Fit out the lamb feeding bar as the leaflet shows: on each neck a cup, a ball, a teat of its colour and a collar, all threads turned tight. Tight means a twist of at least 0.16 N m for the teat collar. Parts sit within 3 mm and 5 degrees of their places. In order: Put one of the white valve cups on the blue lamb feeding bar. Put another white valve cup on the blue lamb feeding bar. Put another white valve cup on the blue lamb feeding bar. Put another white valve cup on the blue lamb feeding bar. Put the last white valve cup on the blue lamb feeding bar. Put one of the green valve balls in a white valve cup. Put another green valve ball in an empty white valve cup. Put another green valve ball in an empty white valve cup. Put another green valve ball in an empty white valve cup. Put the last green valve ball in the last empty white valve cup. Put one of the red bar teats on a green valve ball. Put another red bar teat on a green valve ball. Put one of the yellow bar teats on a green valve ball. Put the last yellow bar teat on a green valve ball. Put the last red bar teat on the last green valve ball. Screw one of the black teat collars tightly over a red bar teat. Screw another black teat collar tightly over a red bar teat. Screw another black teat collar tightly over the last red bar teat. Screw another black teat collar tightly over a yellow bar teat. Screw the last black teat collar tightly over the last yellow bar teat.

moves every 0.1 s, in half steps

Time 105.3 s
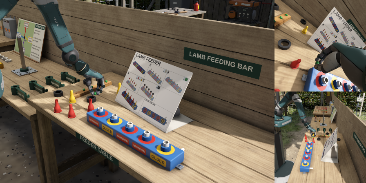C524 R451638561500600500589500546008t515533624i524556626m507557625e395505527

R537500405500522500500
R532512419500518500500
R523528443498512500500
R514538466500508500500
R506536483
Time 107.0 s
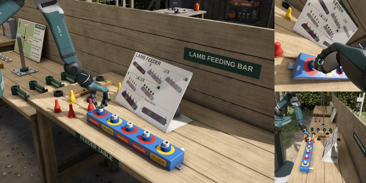C524 R458646543500600500595500532011t515532624i524557626m507558625e404510520

Rt500496500m500505500
Rt500499500i500504500
hold
Ri500504500m500501500
Ri500503500m500501500
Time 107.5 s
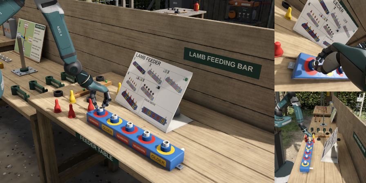C524 R458646543500600500595500532018t515530624i524563626m507562625e404510520

hold
Rm500501501
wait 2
R500484500t500492500i500508500m500508500
R499468504500498500500
R489464526500492500500i500506500
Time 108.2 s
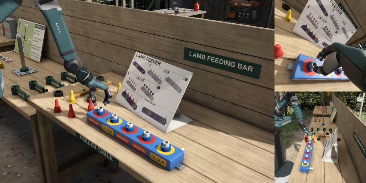C524 R458643543500600500595500533030t515525624i524570626m507569626e402508519

R480470549500486500500
R471480574500482500500
R463490593500478500500
R458500602500476500500
R458504604500474500500
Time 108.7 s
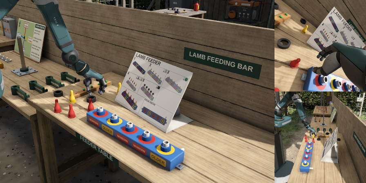C524 R449638565500600500586500551034t515522624i524572626m507572626e395505528

R456508604500476500500
R456512604500476500500
R457514606502476500500
R456514604502478500500
R456514604500478500500
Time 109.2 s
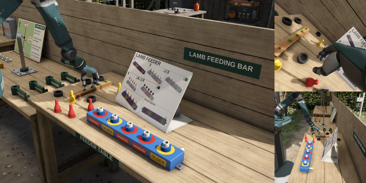C524 R438642592500600500573500568034t515522624i524572626m507572626e391510541

R454518604500478502500
R456520602502480500500
R458522600502482500500
R459526594502482500500
R462530585500484500500
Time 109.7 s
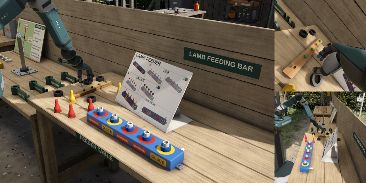C524 R428648618500600499559500580034t515522624i524572626m507572626e387519555

R470530568500488500500
R478530549502492500500
R486528530502496500500
R492522515
R497512504
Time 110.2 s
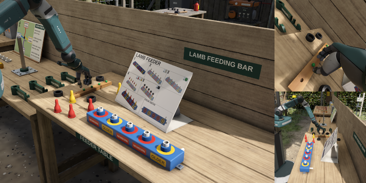C524 R424655627500600500555500583034t515522624i524572626m507572626e385527562

hold
hold
hold
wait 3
R500514500t500505500i500494500m500494500
R500528500
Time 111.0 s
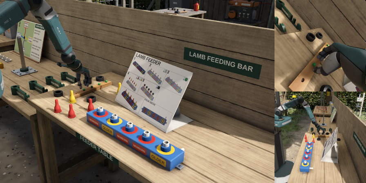C524 R424656627500600500555500583032t515523624i524571626m507570626e386528563

R500530500t500505500i500494500m500494500
R500524500t500504500i500494500m500494500
Rt500504500i500494500m500494500
Rt500504500i500494500m500494500
R500500500t500504500i500494500m500494500
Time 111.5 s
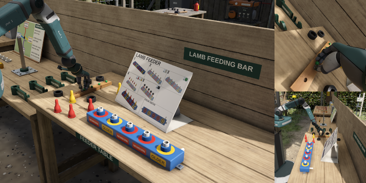C524 R424661627500600500555500583014t515531624i524560626m507559626e387532564

Rt500504500
Rt500504500
Rt500505500
Rt500502499i499497499m499497499
hold
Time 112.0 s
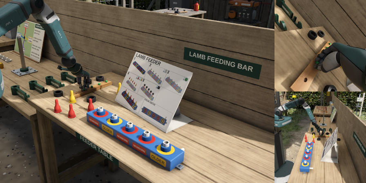C524 R424661627500600500555500583008t515533625i524557626m506557626e387532564

hold
hold
hold
hold
hold
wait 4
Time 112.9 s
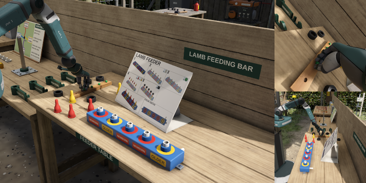C524 R424661627500600500555500583008t515533624i524556626m506556626e387532564

R500480498
R503460494
R517446472500506500500
R532446448500510500500
R543452426500516500500
